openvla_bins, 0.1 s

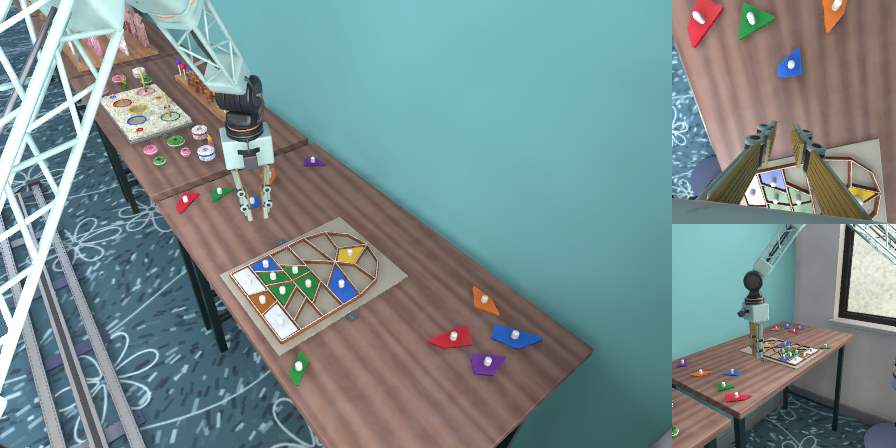R -219 -39 1230, 0 76 65, 96 -18 20, 29. Base. Camera 863, 0 -75 -66

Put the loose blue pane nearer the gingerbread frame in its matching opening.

123 117 142 129 137 135 43 128 128 128
